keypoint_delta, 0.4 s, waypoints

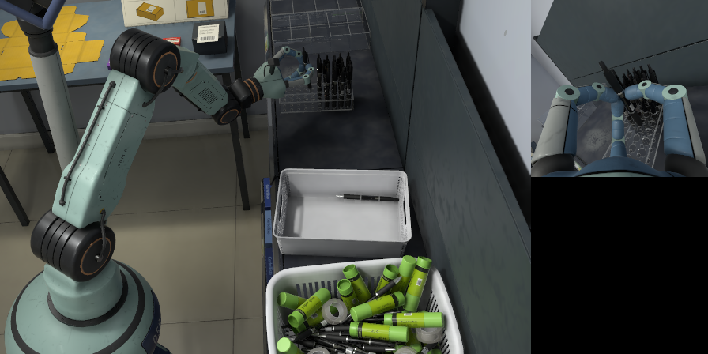R 36 864 1295, 85 -6 52, 33 82 -46, 7, tips 0 -11 130, 14 8 133, -8 1 129. Base. Camera 1012, -6 69 72, 100 8 0

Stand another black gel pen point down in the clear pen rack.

R522514511502505497498493503t500502499i490494494m506501497 B500500500
